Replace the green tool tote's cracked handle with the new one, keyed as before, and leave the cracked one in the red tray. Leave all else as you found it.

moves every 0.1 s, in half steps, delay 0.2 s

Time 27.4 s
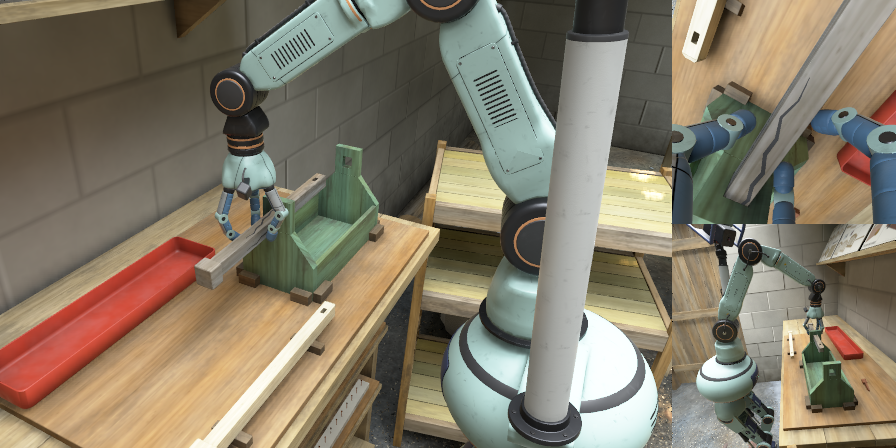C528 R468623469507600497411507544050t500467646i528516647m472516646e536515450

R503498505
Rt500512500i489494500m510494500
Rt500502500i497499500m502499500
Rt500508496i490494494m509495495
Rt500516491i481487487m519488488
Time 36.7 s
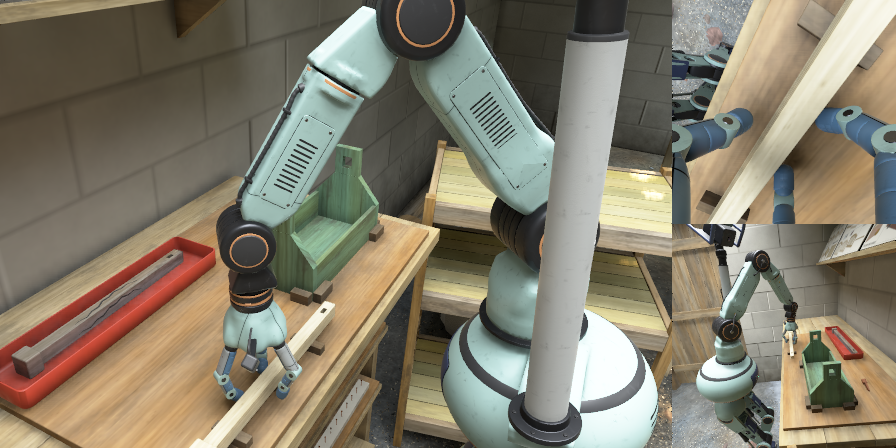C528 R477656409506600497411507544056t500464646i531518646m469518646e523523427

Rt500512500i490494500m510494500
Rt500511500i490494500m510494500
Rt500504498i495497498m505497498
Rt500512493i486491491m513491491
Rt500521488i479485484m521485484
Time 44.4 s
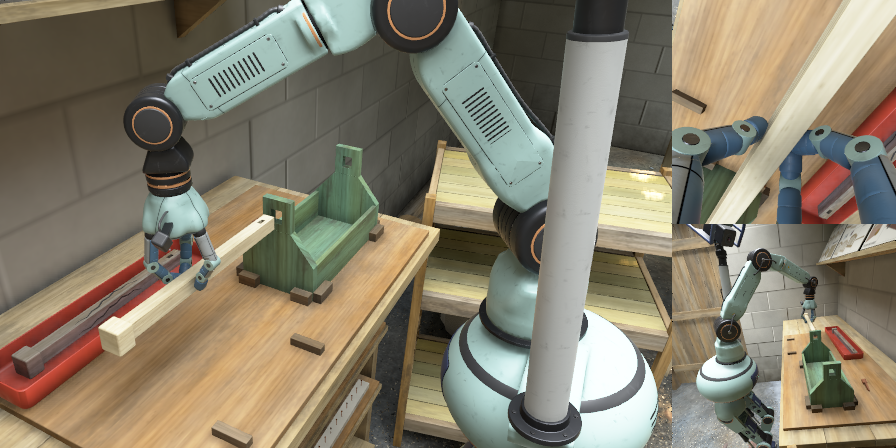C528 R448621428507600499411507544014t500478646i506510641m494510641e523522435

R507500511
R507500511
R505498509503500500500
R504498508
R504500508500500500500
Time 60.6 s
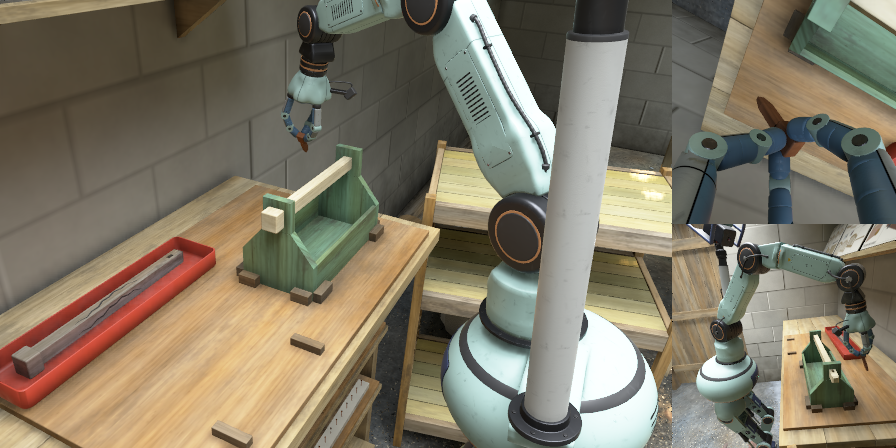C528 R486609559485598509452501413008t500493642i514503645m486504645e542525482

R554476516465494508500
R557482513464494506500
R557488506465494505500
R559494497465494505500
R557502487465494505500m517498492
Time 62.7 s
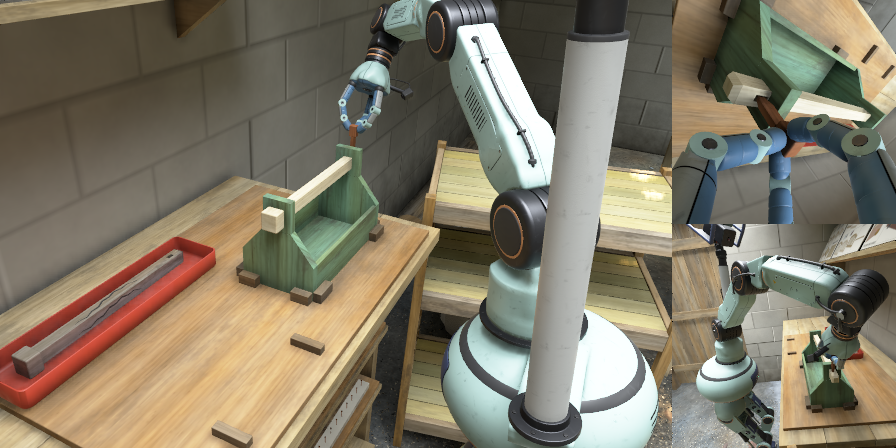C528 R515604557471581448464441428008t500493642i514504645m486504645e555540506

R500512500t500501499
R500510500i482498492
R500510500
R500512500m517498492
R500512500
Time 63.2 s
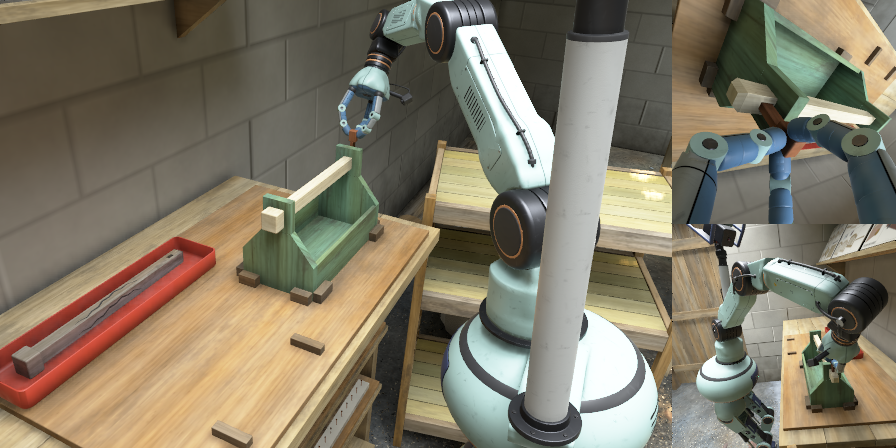C528 R515607557471581448464441428008t500493642i514504645m486504645e555541506

R500512500
R500512500
R500512500
R500510500
R500510500
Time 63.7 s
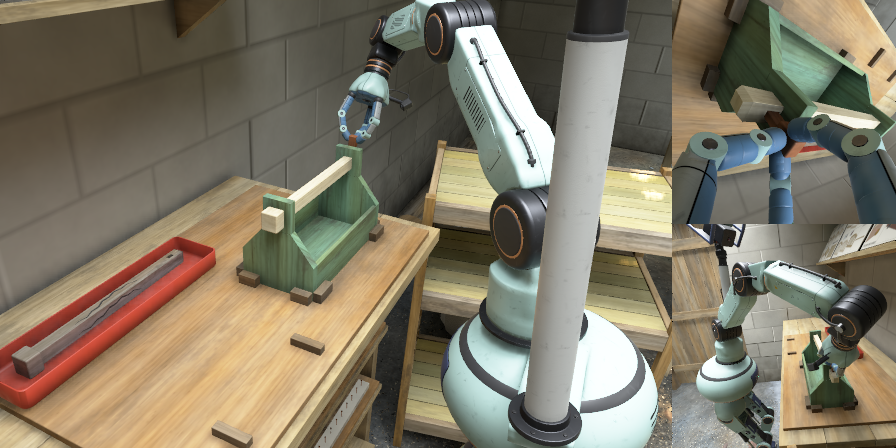C528 R515611557471581448464441428008t500493642i514504645m486504645e555541507

R499512502
R499512502i482497491
R500512500t500500501
R500512500i482497491
R500512500
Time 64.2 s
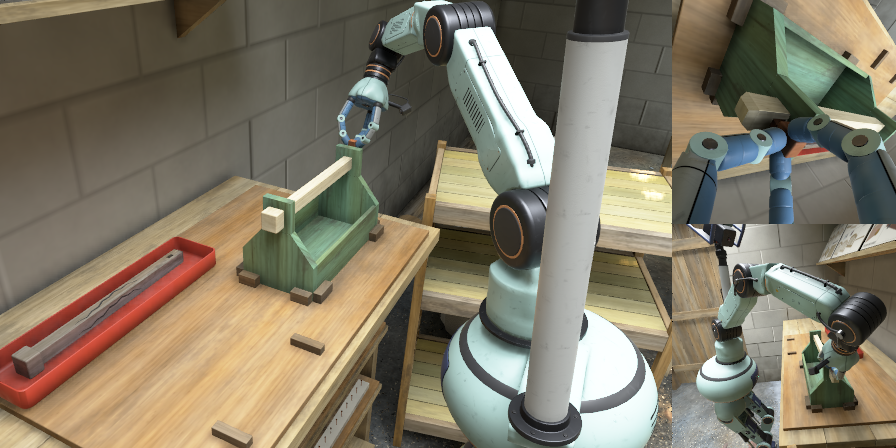C528 R515613557471581448464441428008t500493642i514504645m486505645e555542507

R500508500t500500499
R500500500
hold
Rt500502499i485495493m515495493
Ri485495492
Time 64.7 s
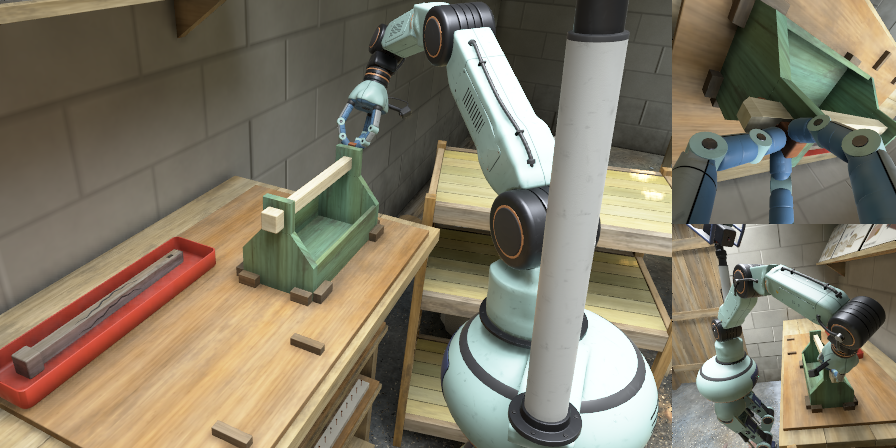C528 R515615557471581448464441428009t500493642i514505645m486505645e554543508

hold
Rm515496492
Ri486496493m514496493
Rt500501499i494498497m506498497
R500500503t500499500i501500500m499500500
R502496504t500497500i502501500m498501500
R502492504t500495501i503502500m496502500
R503482505t500484503i511508501m489508501
R505468507t500475504i521515501m480515501
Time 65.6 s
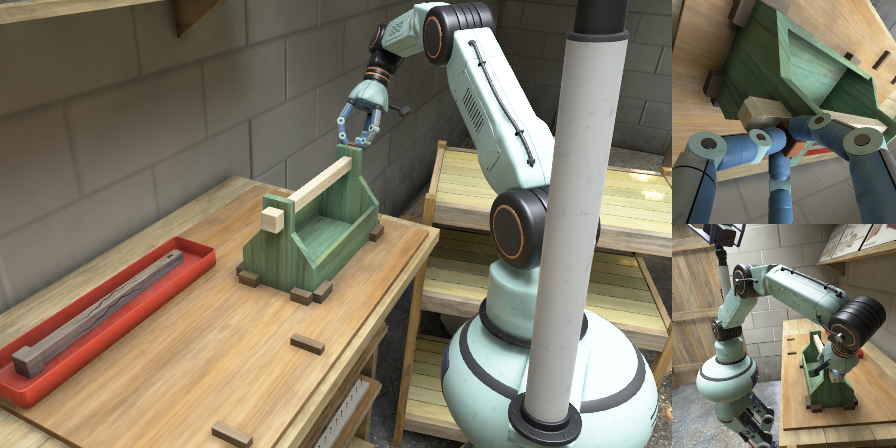C528 R515614557471581448464441428012t500492642i516504645m484505645e555543508

R506454502506502499500t500474503i518514501m483514501
R509442495513504497500t500481502
R515438479525506495500
R519442461538508492500
R521446450547510490500t500498500i501501500
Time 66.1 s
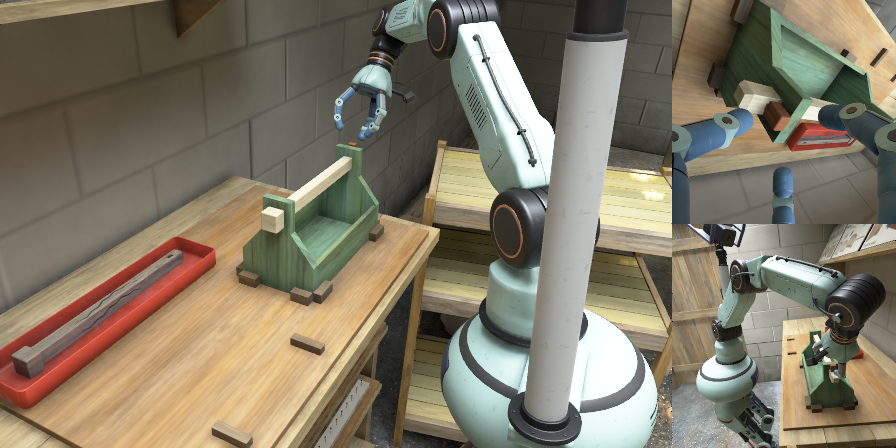C528 R516605558471583453462445426064t500462646i536519647m465520647e556538504

R523448447550510490500
R523452447549510488500
R522452448549510488500
R519456451545510490500
R517462457539508491500
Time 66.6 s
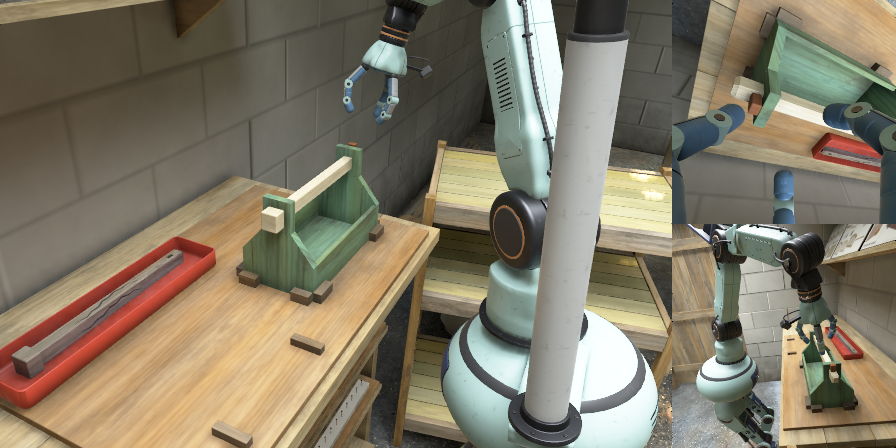C528 R522591547476597493451481415069t500457647i537521646m463521647e562511470

R513472469529506493500
R507482482519504495500
R502490491510502498500
hold
R500500500
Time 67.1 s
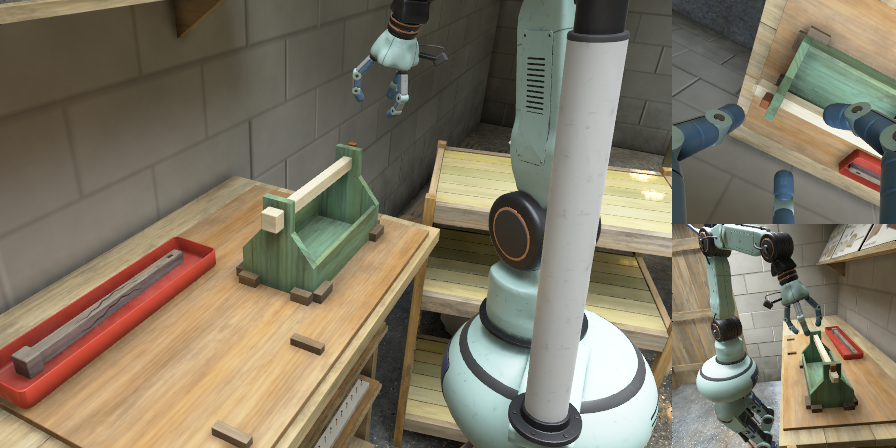C528 R526582538483595526445513417069t500457647i537521646m463521647e570504443

hold
hold
hold
hold
hold
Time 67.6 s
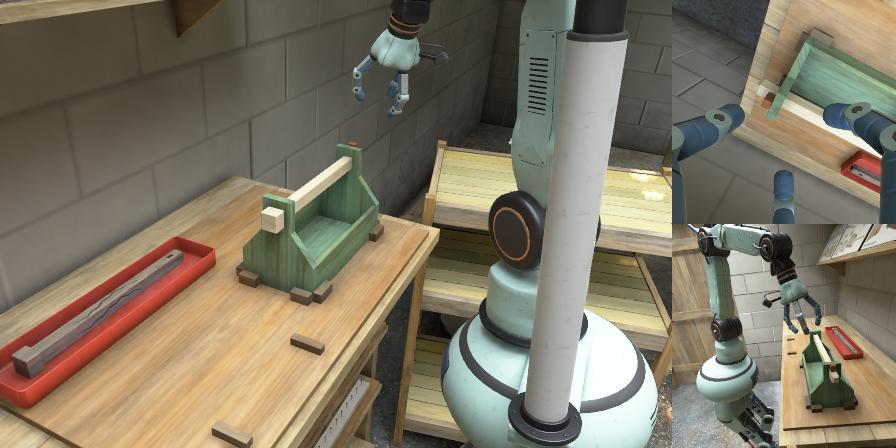C528 R526582537484595527445514418069t500457647i537521646m463521647e570503442

hold
hold
hold
hold
hold
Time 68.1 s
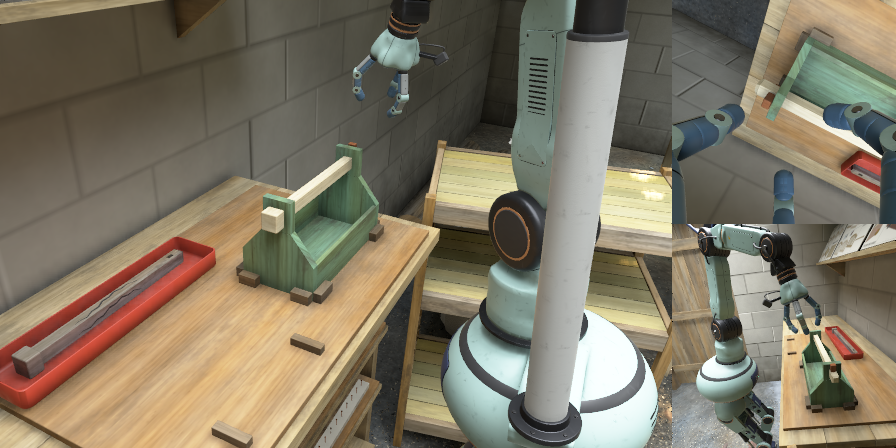C528 R526582537484595527445514418069t500457647i537521646m463521647e570503442

done
